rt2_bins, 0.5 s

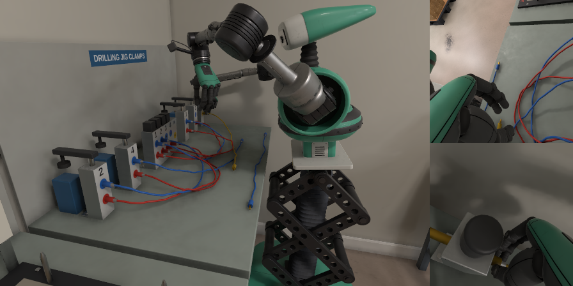R 568 -506 937, 12 18 -98, -9 -98 -19, 8, tips 13 34 124, 23 57 126, 7 56 125, -10 42 56, -22 41 51. L 404 141 1127, 23 -13 -96, 70 -67 26, 25, tips 15 -27 124, 23 -67 125, 7 -66 125, -10 -40 66, -21 -39 59. Base. Camera 138 972 1310, 23 -91 -35, -97 -25 0

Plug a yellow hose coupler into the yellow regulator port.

0 141 140 132 129 126 116 255 128 131 126 128 126 127 128 127 127 128 128 128 128 128 128 124 126 130 129 127 128 189 128 128 128 128 128 128 128 128 128 128 128 128 128 128 128 128 128 127
